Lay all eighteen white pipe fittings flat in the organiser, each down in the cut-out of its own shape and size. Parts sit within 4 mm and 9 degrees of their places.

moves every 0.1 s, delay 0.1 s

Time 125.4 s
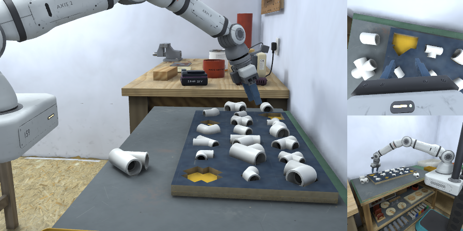C513 R568567562538592507520500402055e474479510

R472500551500476501500
R474501549500479501500
R476502545500482500500
R481507535501489500500
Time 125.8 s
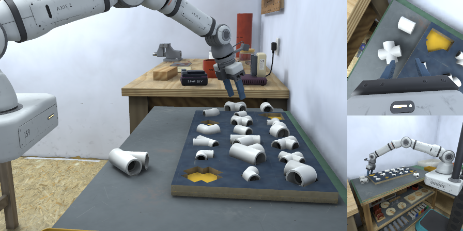C513 R557568584533593518551499414055e470481518

R487512523501495500500
R494508511
R498503503
hold
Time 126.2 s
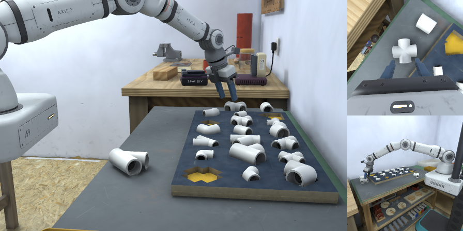C513 R552571592531593521557499418055e467485523

hold
R500513500
R500526499
R500528499
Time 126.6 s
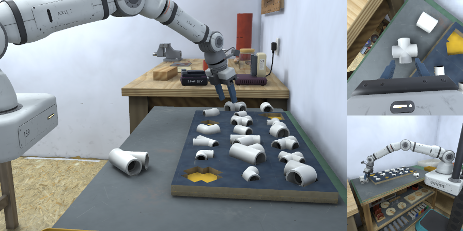C513 R552575592531593522557500418055e468487524

R500519500500500500460
R499509500500500500460
R499503500500500500460
hold
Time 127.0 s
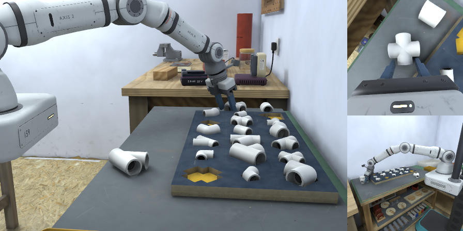C513 R552582592531593521557500418055e469492524

hold
hold
R500500500500500500460
R500500500500500500460
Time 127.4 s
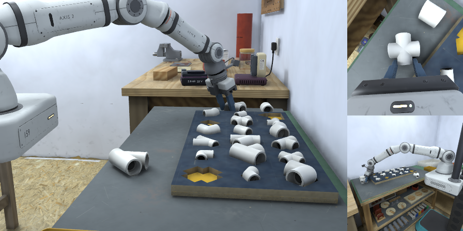C513 R552582592531593521557500418041e469492524

R500497500500500500490
R500483500500500500490
R500468497500500500490
R498459485500499500500
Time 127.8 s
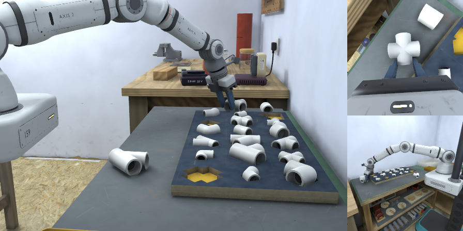C513 R552578592531593522557500418041e468490524

R496460471500498500500
R493474456500494500500
R491490445500491500500
R491498440500487500500
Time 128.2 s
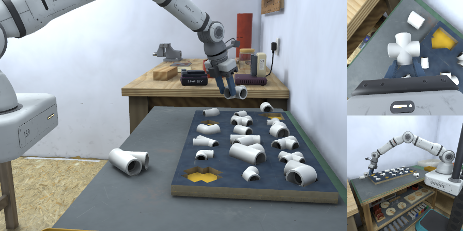C513 R550564577530592524563500422041e466470516

R490499440500483500500
R489499440499480501500
R489500440499479501500
R490500441500479500500
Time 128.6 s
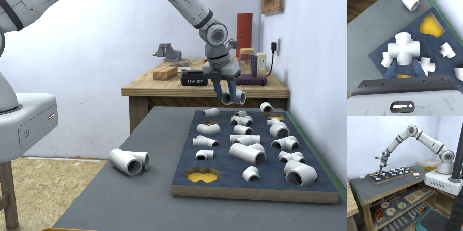C513 R545564551522593530581500441041e466455501

R490499441500479500500
R489499440500478500500
R489500440500478500500
R489500440499478500500
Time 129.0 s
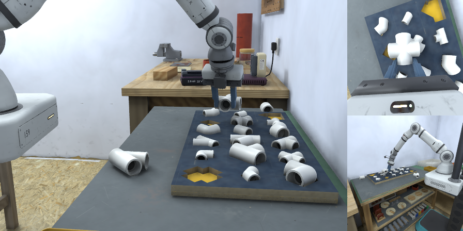C513 R540564525512592536595500470041e468448485

R489500440499478500500
R489499440500479500500
R489500439500479501500
R489500439499478501500
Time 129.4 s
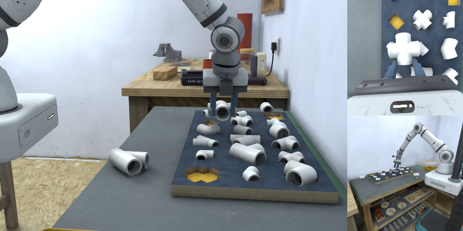C513 R535564498500592538600500501041e469446471

R490500439499478500500
R489500439499479500500
R489500438499479500500
R489501438499479500500
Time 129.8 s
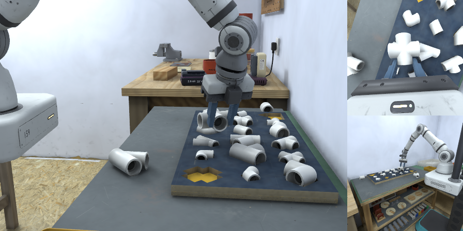C513 R530564472487593535594500533041e470446457

R490501438499480500500
R490500438499484500500
R491501439499488500500
R492507445500492500500
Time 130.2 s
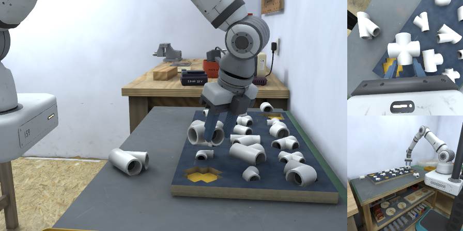C513 R525564445479593531583500557041e470448444

R494515455500495500500
R496521474
R498523491
R500515499
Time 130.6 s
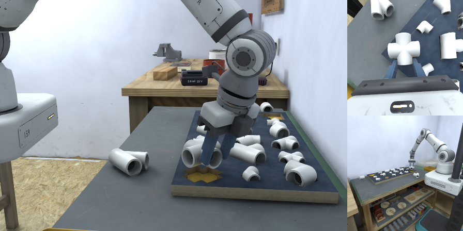C513 R522571429477593530579500562041e471453434

R501504500499500500500
R500499500
hold
hold
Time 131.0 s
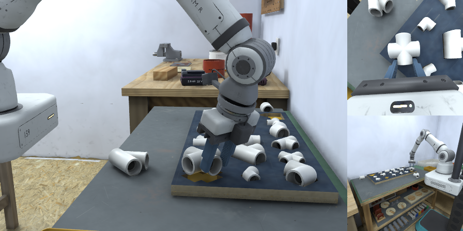C513 R522574429477593529579500562041e473455434

R500502500
R499504501
R499505501
R499505500
R500506500
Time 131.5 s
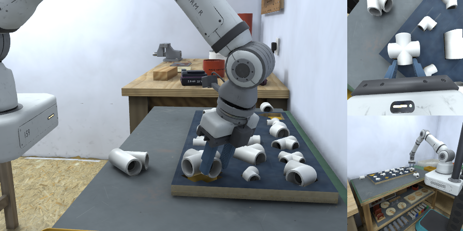C513 R522575429477593529579501562041e473456433

R500507500
R500508500
R500507500
hold
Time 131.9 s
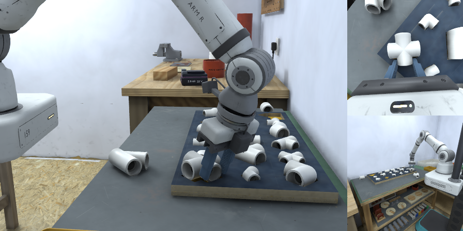C513 R522578429477593529579500562041e474458433

hold
hold
R500488500
R500477500
